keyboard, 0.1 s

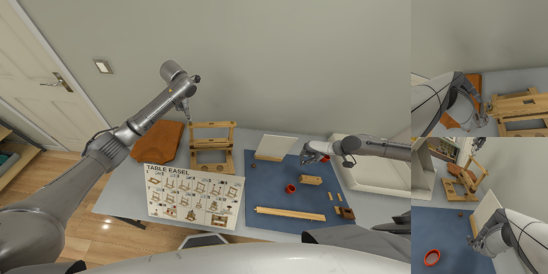R 477 647 361, -2 100 -8, -67 4 74, 0, tips 17 44 134, 19 59 136, 7 48 69, -11 46 61. L -91 516 547, 24 91 -32, 35 -39 -85, 17, tips 15 -26 134, 17 -71 136, 7 -46 80, -11 -43 72. Base. Camera 830, 0 79 62, 100 0 0

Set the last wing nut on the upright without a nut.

R> a24 r9 w9 q1 L> d2 f3 w2 k2 q1 j1 x12 thumb 1 -7 -3 index 2 12 -3 middle 0 -1 -1 ring 0 0 -2
